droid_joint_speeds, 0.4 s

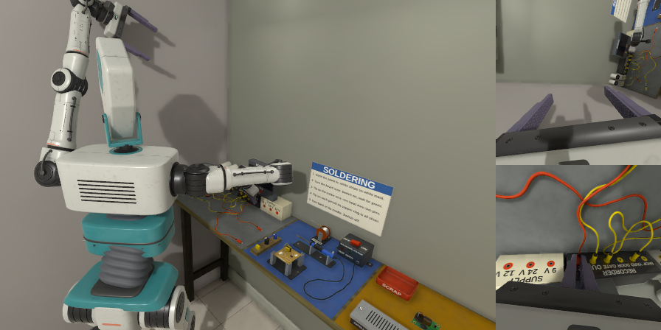R joints 90 71 -110 108 -132 59 -77, 534 -434 848, 50 -24 -83, 70 68 22, 10. L joints 157 -7 100 8 121 99 -90, 452 41 1616, 62 -64 -45, -51 10 -85, 128. Torso joints 347. Base. Camera -723 -426 1516, 94 2 -34, 4 -100 4

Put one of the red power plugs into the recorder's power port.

[0.01, 0.01, 0.00, 0.01, 0.01, 0.01, -0.01, 0.82, 0.00, 0.01, 0.00, -0.03, 0.00, -0.01, 0.01, 0.00, 0.000, 0.000, 0.000, 0.000]
